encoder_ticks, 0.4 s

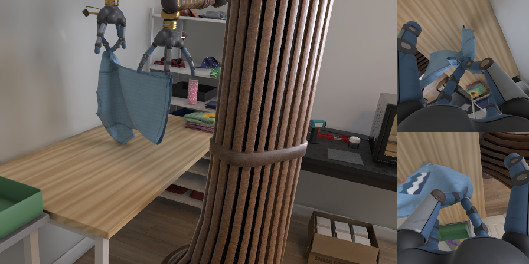R joints -1 76 -106 119 70 -84 -33, 327 171 1190, 0 0 -100, -91 40 0, 0, tips 0 -12 178, 115 0 177, 1 6 174, -116 0 177. L joints 72 75 -97 123 73 -93 -86, 544 342 1256, 0 0 -100, 74 67 0, 0, tips 0 11 177, 116 0 177, 0 -7 174, -128 0 172. Torso joints 678. Base. Camera -981 888 1427, 78 -54 -32, -54 -83 9
2041,2908,846,3402,2839,1093,1668,0,0,-12,178,115,0,177,1,6,174,-116,0,177,2870,2896,946,3453,2879,994,1066,0,0,11,177,116,0,177,0,-7,174,-128,0,172,678,0,0,2048

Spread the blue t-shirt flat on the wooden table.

1961,2910,896,3386,2868,1058,1718,0,0,8,164,115,0,177,0,-18,157,-115,0,177,2949,2907,951,3490,2894,982,1072,0,0,-8,164,116,0,177,0,17,157,-129,0,171,678,0,0,2048
